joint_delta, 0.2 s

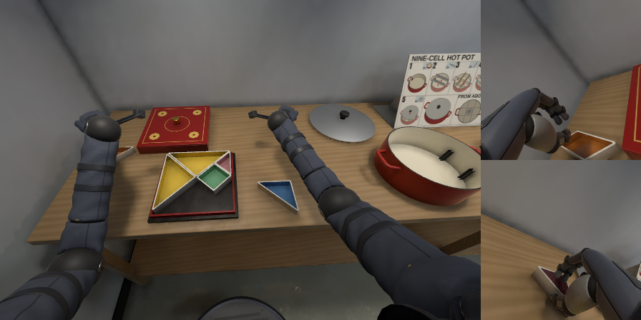R joints 49 9 -26 56 -23 -58 57, 786 -264 40, 35 -21 -91, 79 -46 41, 23, tips 15 28 124, 24 66 125, 6 66 125, -10 40 66, -21 40 59. L joints 35 18 -9 92 -23 -76 41, 683 388 134, 36 30 -88, -68 -56 -47, 13, tips 15 -33 124, 24 -61 126, 7 -61 126, -10 -40 66, -21 -40 59. Torso joints 649. Base. Camera 129 -9 559, 67 -7 -74, -11 -99 0

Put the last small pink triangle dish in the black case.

R494498499488491513513499t500500500r500500500l500500500 L500500500500500500500501t500500500i500500500m500500500r500500500l500500500 B500500500
